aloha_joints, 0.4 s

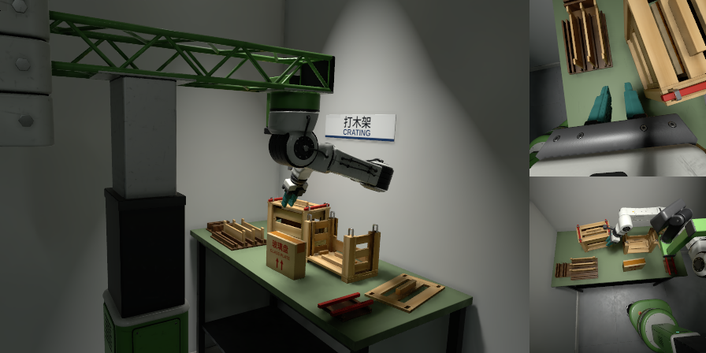R joints 5 74 -87 99 -108 64 3, 640 449 1016, 0 51 -86, 100 1 0, 26. Torso joints 494. Base. Camera -312 -879 1355, 53 84 -14, 85 -53 3
[0.084, 1.284, -1.525, 1.733, -1.878, 1.121, 0.058, 0.28, 0.494, 0.000, 0.000, 0.000]

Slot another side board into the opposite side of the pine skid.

[-0.167, 1.250, -1.530, 1.574, -1.982, 1.075, 0.173, 0.28, 0.494, 0.000, 0.000, 0.000]
